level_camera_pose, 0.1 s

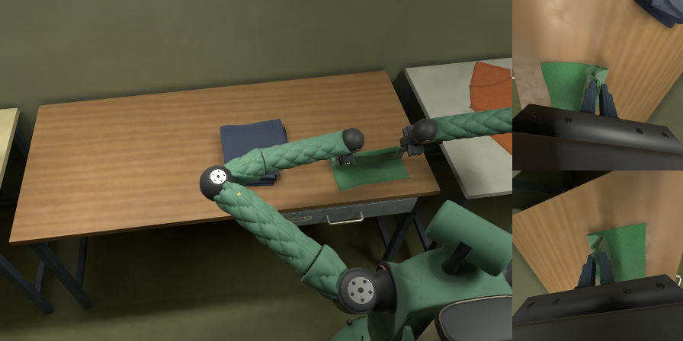R 569 1410 1173, -6 91 40, 13 40 -91, 9. L 304 1409 1133, -5 91 40, -12 -41 91, 8. Base. Camera 1656, -1 80 60, 100 2 0
R642852543494591540513540409009 L576852533495591540488459591008 B500500500

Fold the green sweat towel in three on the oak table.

R643856539493588546512547413006 L576856529494588546488453588005
